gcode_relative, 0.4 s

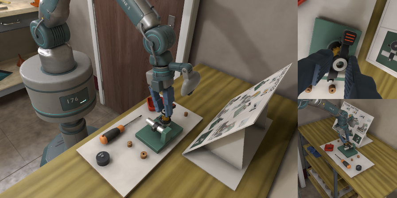R 649 140 118, 26 2 -97, 96 10 26, 24. Base. Camera 978 -271 585, -56 54 -62, 66 75 5

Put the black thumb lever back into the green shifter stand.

G91 G1 X0.7 Y2.4 Z-10.1 A0.0 B0.0 C0.0 S18.4
